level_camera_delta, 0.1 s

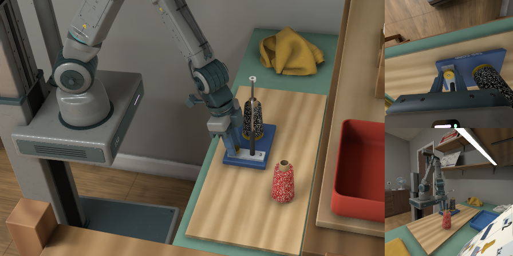R 38 1039 1118, 22 97 -11, 40 1 92, 26. Camera 1945, -5 65 76, 100 7 0

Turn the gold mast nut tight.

R501499502500539499494
